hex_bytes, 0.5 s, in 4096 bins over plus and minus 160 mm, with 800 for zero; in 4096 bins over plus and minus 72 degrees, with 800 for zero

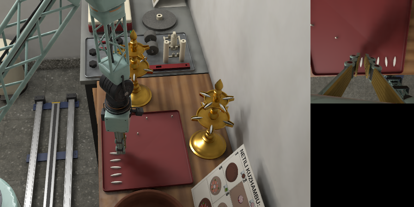R -110 1229 902, 0 100 0, -5 0 -100, 16. Camera 1283, 1 74 68, 100 -2 0

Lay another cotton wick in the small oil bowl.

80280485E800800807E95
